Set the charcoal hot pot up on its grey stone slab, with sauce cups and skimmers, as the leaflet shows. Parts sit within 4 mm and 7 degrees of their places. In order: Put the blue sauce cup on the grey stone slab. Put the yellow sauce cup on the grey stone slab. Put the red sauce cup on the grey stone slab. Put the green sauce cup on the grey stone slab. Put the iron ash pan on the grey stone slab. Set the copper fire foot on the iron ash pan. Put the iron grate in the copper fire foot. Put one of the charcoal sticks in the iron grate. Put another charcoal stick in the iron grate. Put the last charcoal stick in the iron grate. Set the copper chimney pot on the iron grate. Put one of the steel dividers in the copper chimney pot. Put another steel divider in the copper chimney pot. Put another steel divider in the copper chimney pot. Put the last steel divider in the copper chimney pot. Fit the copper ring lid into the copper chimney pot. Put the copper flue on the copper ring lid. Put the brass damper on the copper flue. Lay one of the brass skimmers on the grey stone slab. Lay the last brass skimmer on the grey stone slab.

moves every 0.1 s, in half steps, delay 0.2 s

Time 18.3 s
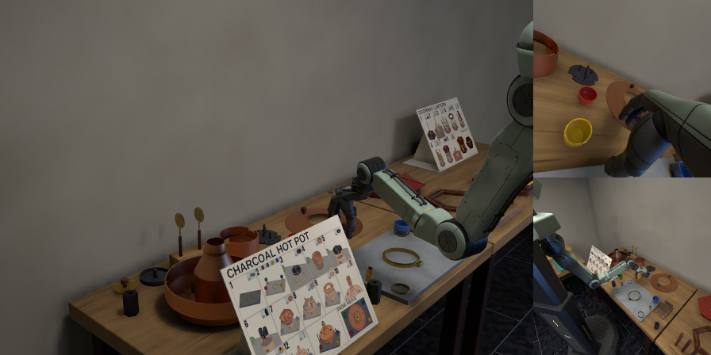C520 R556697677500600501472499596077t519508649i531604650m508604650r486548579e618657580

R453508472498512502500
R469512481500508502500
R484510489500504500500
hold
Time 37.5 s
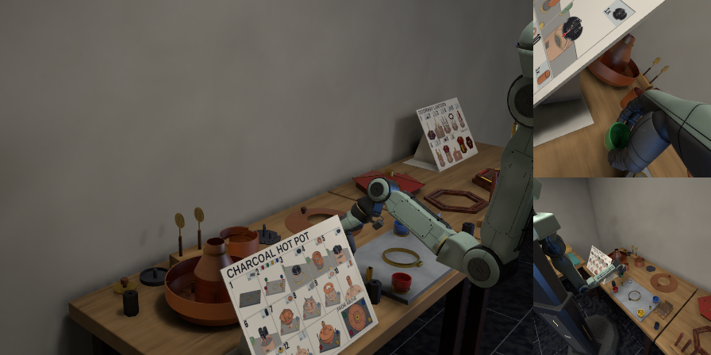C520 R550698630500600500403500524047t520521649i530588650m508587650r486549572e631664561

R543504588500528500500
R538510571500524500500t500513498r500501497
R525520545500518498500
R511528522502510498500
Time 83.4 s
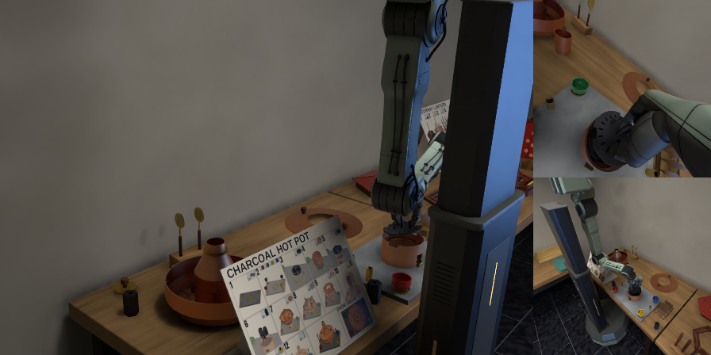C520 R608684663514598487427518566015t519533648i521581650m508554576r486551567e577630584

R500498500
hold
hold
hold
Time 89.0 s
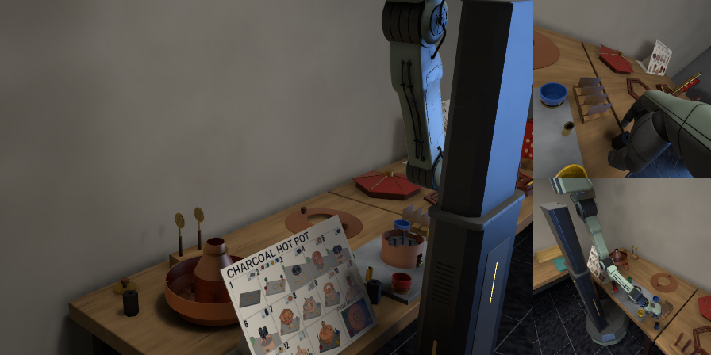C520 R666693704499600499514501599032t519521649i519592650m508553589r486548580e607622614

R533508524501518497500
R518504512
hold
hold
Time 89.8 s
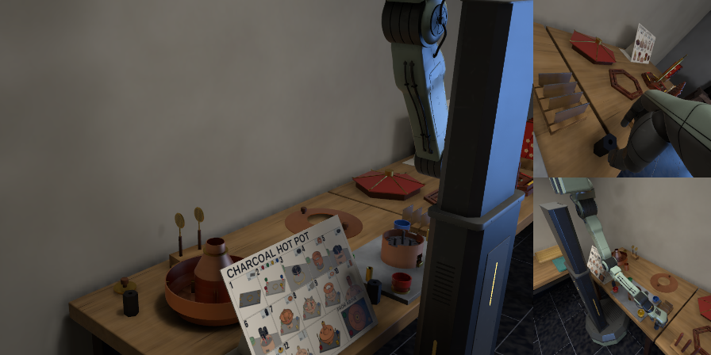C520 R673694709500600500527500596032t519521649i519592650m508553589r486548580e611619619

R500532500500502500500t500505500i500495500
R500544500t500505500i500495500
R500546500t500505500i500495500
R500540500t500504500i500495500
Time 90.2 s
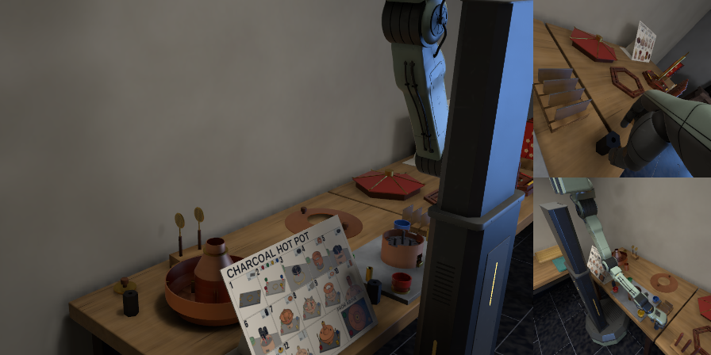C520 R673702709500600499528501596025t519525649i519587650m508553589r486548580e612618620

R499528498t500504500i500495500
R500514500t500504500i501495500
Rt500505500i501495500
Rt500505500i501495500
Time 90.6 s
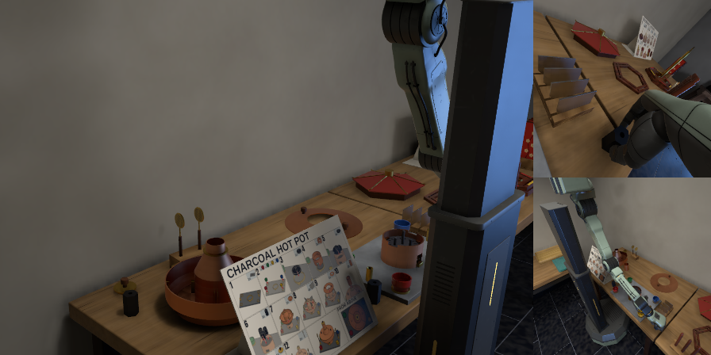C520 R673707709500600499528501596019t519529649i520583650m508553589r486548580e614616622

Rt500501500i500499500
Rt500504499i500495499m500500499r500500499
Rt501508498i501492498m500500496r500500496
Rt501511497i501490497
Rm500500496r500500496
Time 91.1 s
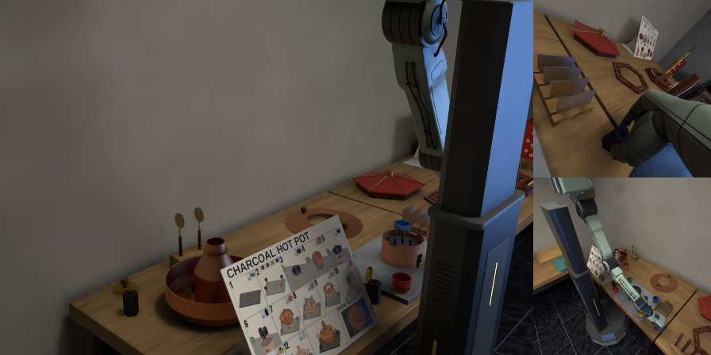C520 R673707709500600500528500596016t519532649i520580650m508553587r487549577e614616622

Rt501511498i501489498m500500496r500500497
R499486498t501511498m500500496r500500497
R496462498500504500500m500500496r500501497
R489446491500506500500m500500496r500501497
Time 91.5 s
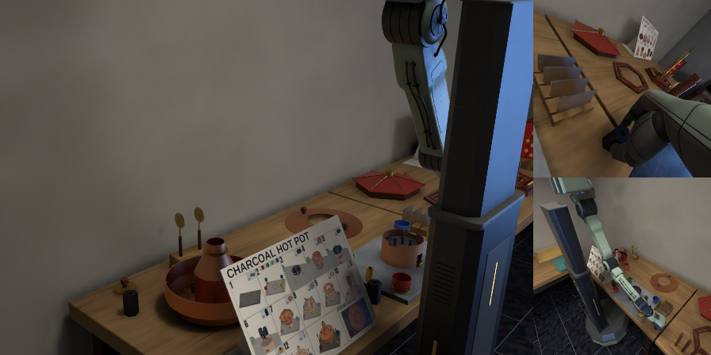C520 R673706709500600500528500596015t520532649i520580650m508553583r487549574e614617622

R476444478500508500500
R467448472500510500500m500500497r500501497
R454454464500512500500m500501497r500501497
R443460454500512500500
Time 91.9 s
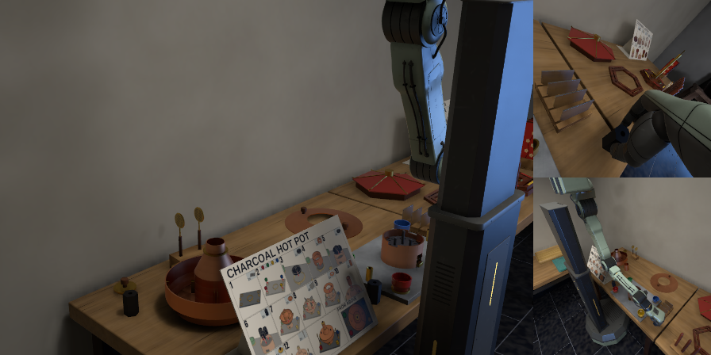C520 R669694705500600500534500594015t519532649i520580650m508553579r486550571e605623613

R434464445499514503500m500501498r500501498
R424466438499514503500
R417468430498516501500
R413468428498518501500
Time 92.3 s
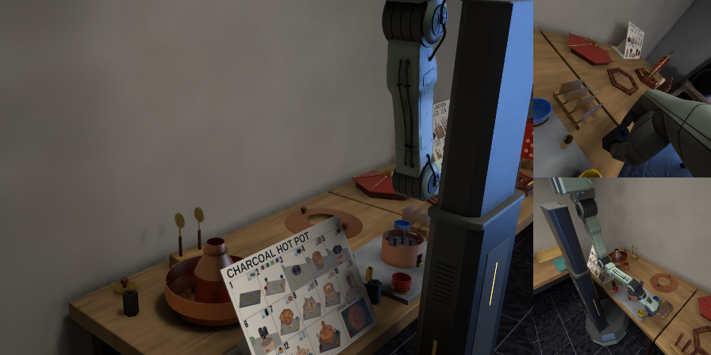C520 R655686694500600501543499590016t520532649i520580650m508554576r486551568e590629599

R410466428498518501500
R409466426498516501500
R411468425498516501500
R414468425499518503500
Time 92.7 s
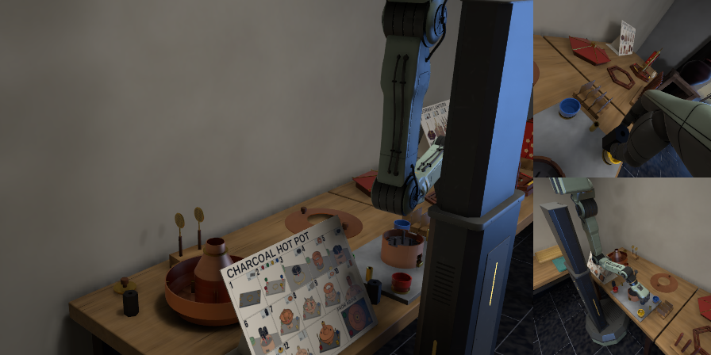C520 R635678678501600501555499583016t520532649i520580650m508554576r486551567e574630579

R417470430499516503500
R428484440498514501500
R442500453498512501500
R464520471
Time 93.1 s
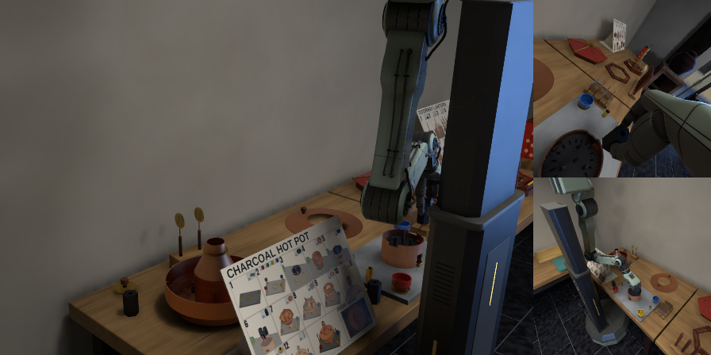C520 R617672663501600501565499576016t520532649i520580650m508554576r486551567e567626559

R486534490498502501500
R497528499
hold
hold
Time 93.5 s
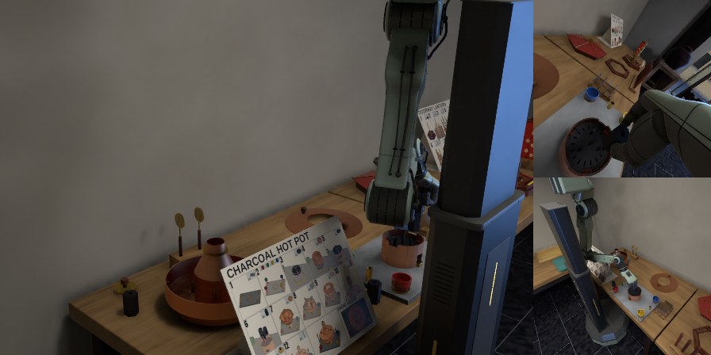C520 R613677660500600500568500574016t520532649i520580650m508554576r486551567e567624553

R499498498
hold
hold
R499508498
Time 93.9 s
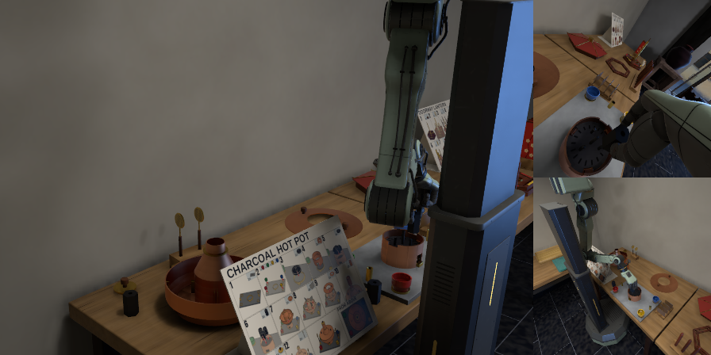C520 R613677660500600500568500574016t520532649i520580650m508554576r486551567e567624553

R499516498
R497518499
R497518499
R498518501501502502500
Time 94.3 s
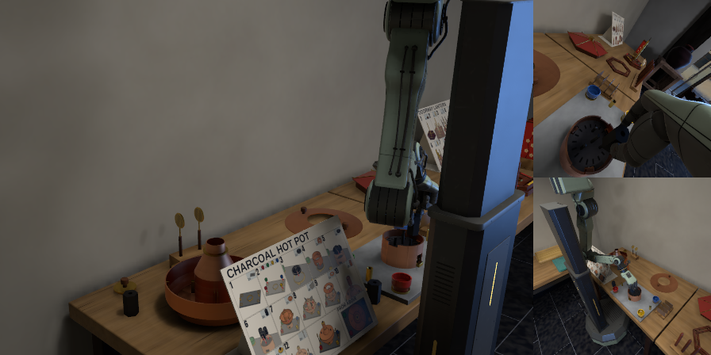C520 R612680659500600500568500574016t520532649i520580650m508554576r486551567e567624552

R498518501
R498518501500500500500
R498516501
R500516500
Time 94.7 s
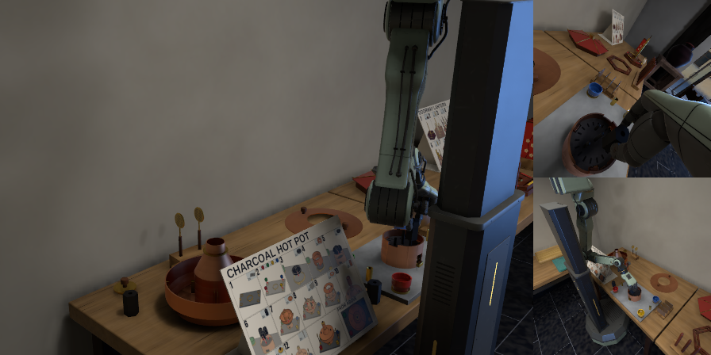C520 R612684660500600500568500573016t520532649i520580650m508554576r486551567e568624552

R500518500
R500520500
R500518500
R500514500
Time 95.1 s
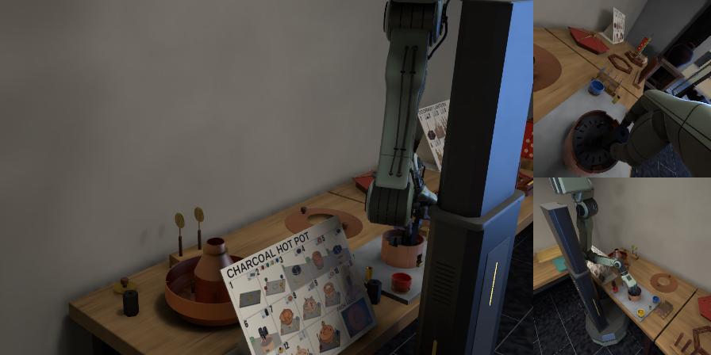C520 R612688660500600500568500573016t520532649i520580650m508554576r486551567e568624553

R500510500
hold
hold
Rt500508498i501491498
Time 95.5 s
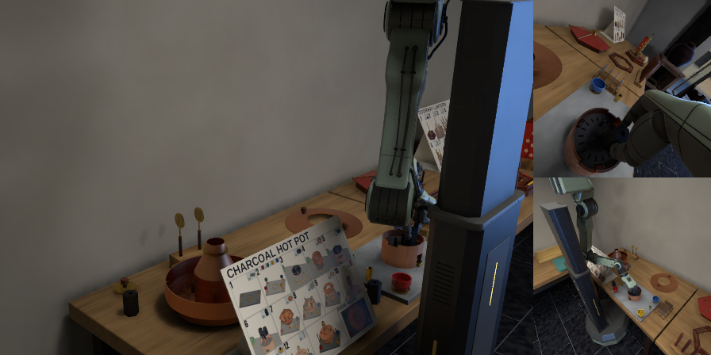C520 R612690660500600501568500573016t519532649i520580650m508554576r486551567e568624553

Rt500503499i500497499
Rt500499500i500501500
hold
R500498500t500499500i500501500
Ri500501500
Rt500497500i499503500
R500496500t500494500i499506500m500499504r500499503
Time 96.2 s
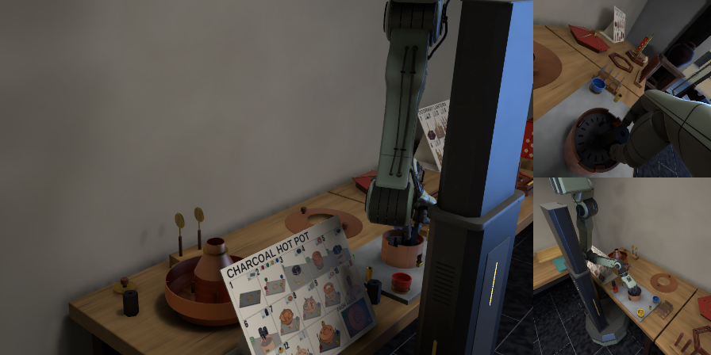C520 R612690660500600500568500573019t519530649i520582650m508554576r486551567e568624553

R500476500500498500500t500492500i499508500m500498508r500498507
R496452501500492500500t500493500i500507500m500498509r500497508
R480432509498478501500m499499508r500498508
R462422516497462502500m499500506r500499506
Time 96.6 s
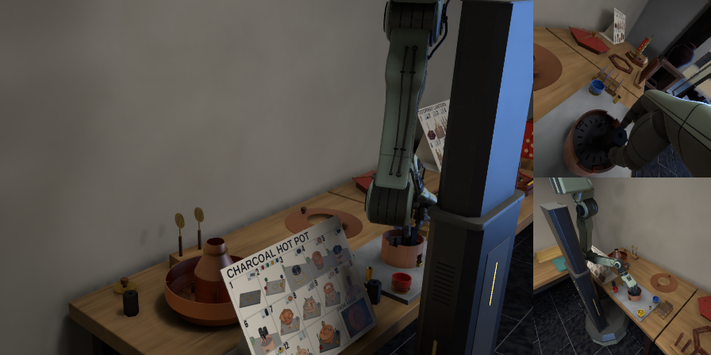C520 R611683660500600500564500576030t519522649i519591650m508552584r487548575e567624552

R442420525492452503500
R422422531491448504500
R412426530492446506500m500501501
R407432526494446506500
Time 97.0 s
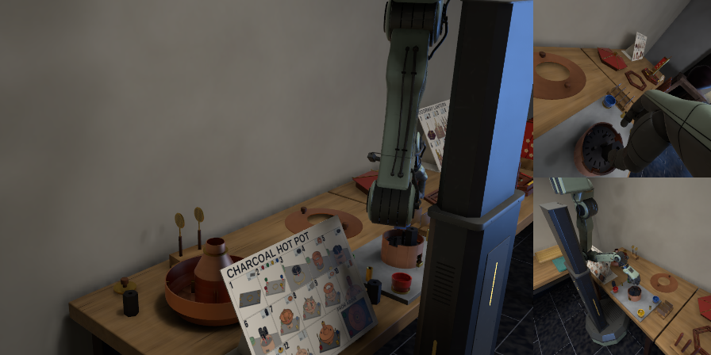C520 R597665665499600495534505594032t519521649i520592651m508552588r487548579e571625555

R396448521496446505500
R386468517496446505500m500500501
R381488513498446504500
R380502508501448504500
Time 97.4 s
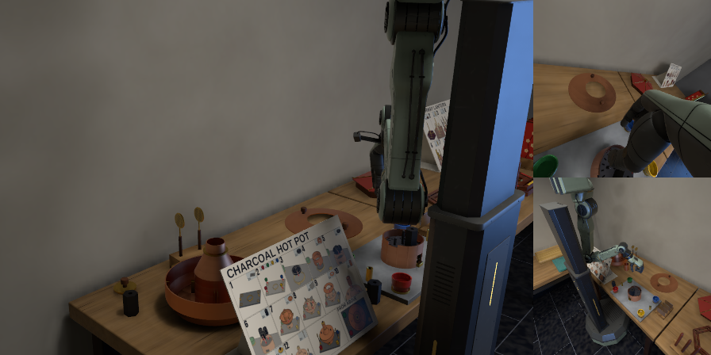C520 R577656669500600492499508600032t519521649i520592651m508553589r487548579e577628563

R381514505503450505500
R382524500503450505500
R383530494503452505500
R383532492506454506500
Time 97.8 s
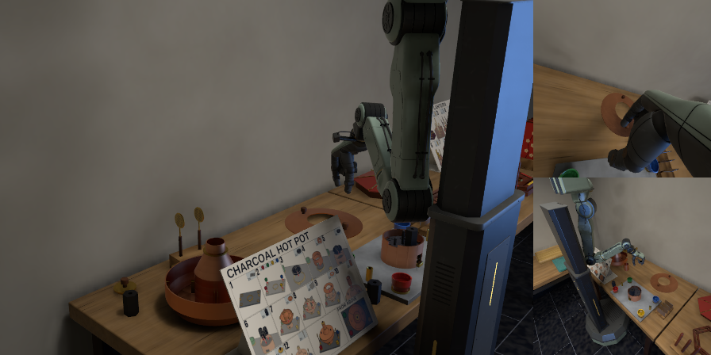C520 R548659670503600494457506590032t519521649i520592651m508552589r487548579e582629569

R383534484507454507500
R386534478507456507500
R387534472507458507500
R388532469506458508500
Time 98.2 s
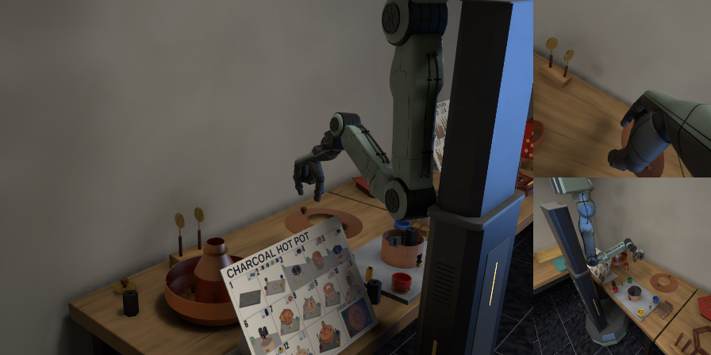C520 R526666668502600499432502573032t519521649i520592651m508552589r487548579e584629573

R389530464504456507500
R390528458504456507500
R393526452504458507500
R393522449504460507500
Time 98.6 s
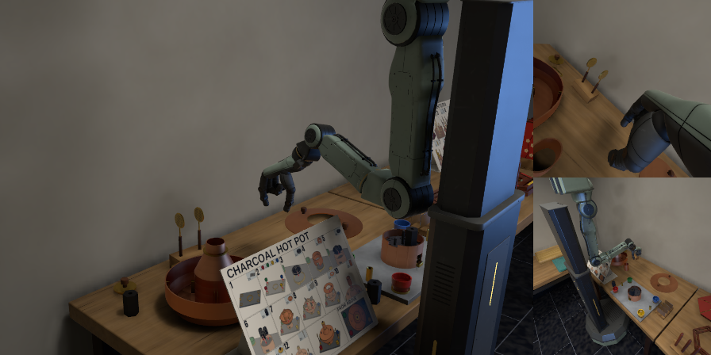C520 R502672660498600503412497548032t519521649i520592651m508552589r487548579e582630580

R394520443502472506500
R398520438501486504500
R402518433
R403514428501498504500
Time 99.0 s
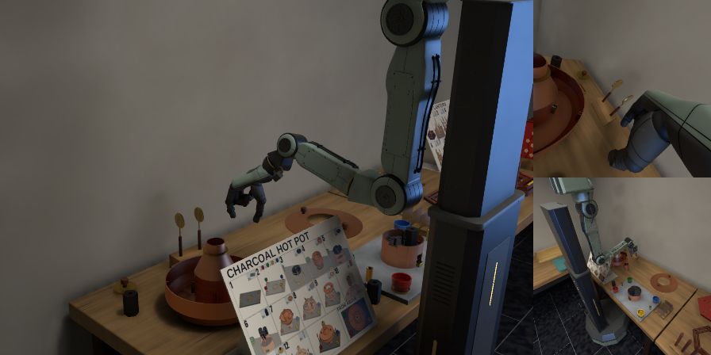C520 R479677649496600505404494528032t519521649i520592651m508552589r487548579e577630587

R407512423
R409510419502500503500
R413510417501498502500
R413510417498496501500
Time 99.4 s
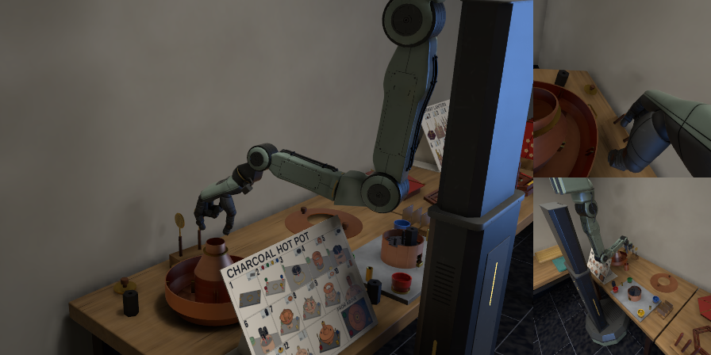C520 R458680632495600507404493527032t519521649i520592651m508552589r487548579e570630589

R411512415497496499500
R413512414497494499500
R414516415497492499500
R416524419496490498500
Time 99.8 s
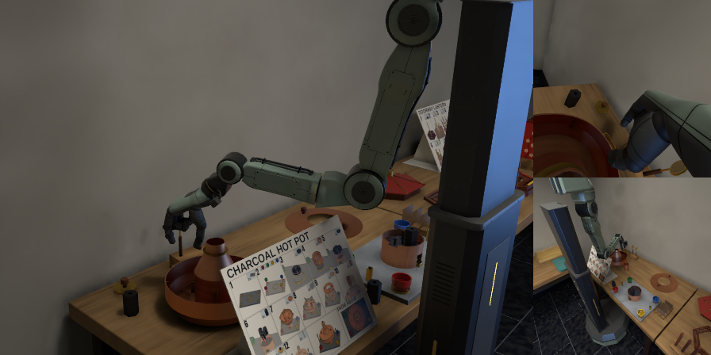C520 R439682614496600506403494524032t519521649i520592651m508552589r487548579e556627590

R421532425495488496500
R427538431492486496500
R438536440493490497500
R449530450494494499500
